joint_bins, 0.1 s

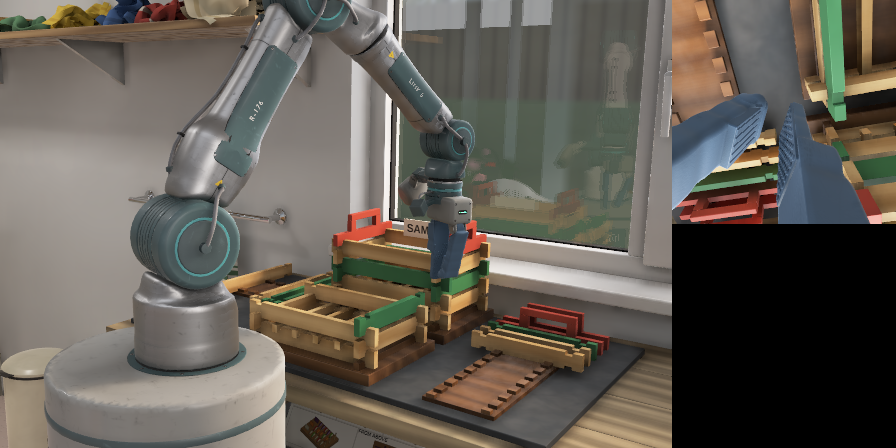R joints -2 25 107 1 48 9, 543 23 183, -1 1 -100, 13 99 1, 15. Torso joints 200. Base. Camera -356 -987 526, 54 82 -18, 84 -55 1

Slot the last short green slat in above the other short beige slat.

130 134 118 128 132 140 42 128 128 128 128
